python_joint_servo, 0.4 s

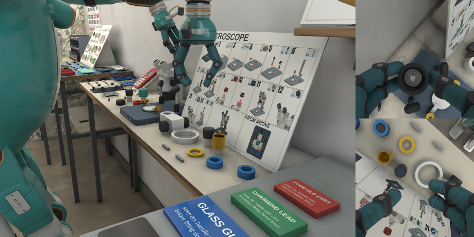R joints 54 70 -41 109 -98 97 98, 420 -306 174, -1 -1 -100, -64 77 0, 34, tips 0 -26 145, 12 25 147, -12 25 147. L joints 86 41 -70 93 -102 64 -72, 534 -10 212, 29 -35 -89, -80 -60 -2, 26, tips 0 22 144, 12 -21 146, -12 -23 146. Torso joints 486. Base. Camera 34 -898 305, 46 83 -31, 87 -49 0
right.servo_j([0.951, 1.214, -0.719, 1.910, -1.704, 1.699, 1.707])
right.gripper.move(0.034)
right.move_thumb(0.000, -0.026, 0.145)
right.move_index(0.012, 0.025, 0.147)
right.move_middle(-0.012, 0.025, 0.147)
left.servo_j([1.506, 0.716, -1.219, 1.620, -1.780, 1.125, -1.259])
left.gripper.move(0.026)
left.move_thumb(0.000, 0.022, 0.144)
left.move_index(0.012, -0.021, 0.146)
left.move_middle(-0.012, -0.023, 0.146)
torso.move(0.486)
base.move(0.000, 0.000, 0.000)

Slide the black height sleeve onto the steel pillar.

right.servo_j([0.950, 1.215, -0.718, 1.911, -1.703, 1.699, 1.707])
left.servo_j([1.425, 0.684, -1.265, 1.601, -1.865, 1.051, -1.251])
left.gripper.move(0.012)
left.move_thumb(0.000, -0.007, 0.131)
left.move_index(0.012, 0.001, 0.137)
left.move_middle(-0.012, 0.001, 0.137)
